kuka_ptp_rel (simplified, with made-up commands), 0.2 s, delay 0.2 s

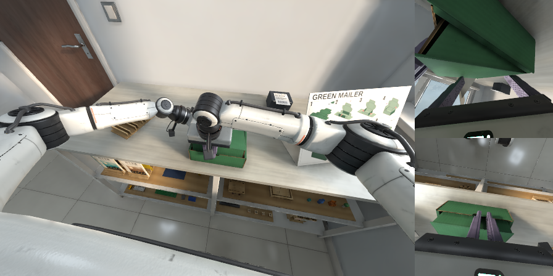R joints 77 3 -86 88 65 -92 84, 453 62 865, 21 0 -98, -2 100 0, 16. L joints 72 40 -91 81 127 -31 -32, 585 44 871, 28 -79 -55, 74 54 -39, 118. Torso joints 348. Base. Head 11 49. Camera 145 15 1314, 65 13 -75, 19 -98 0

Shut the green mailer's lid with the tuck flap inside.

R: PTP_REL {A1 1.69, A2 3.17, A3 0.76, A4 6.46, A5 2.24, A6 -2.04, A7 2.89}
R: GRIP(15.7)
L: PTP_REL {A1 -1.46, A2 1.03, A3 0.17, A4 2.28, A5 -1.96, A6 4.12, A7 -2.16}
L: GRIP(118.2)
